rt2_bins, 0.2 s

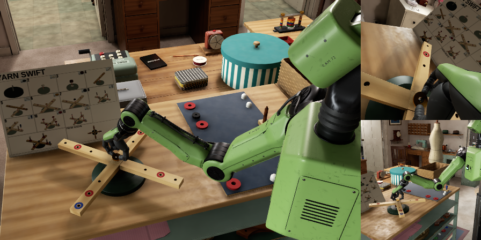R 635 -223 83, -12 6 -99, 95 -28 -13, 12, tips 17 28 107, 18 65 107, 6 45 63, -11 43 55. Base. Camera 126 582 947, 27 -75 -60, -94 -34 1

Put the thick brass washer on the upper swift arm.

0 128 128 122 128 128 128 255 128 128 128 128 128 128 128 128 128 128 128 128 128 128 128
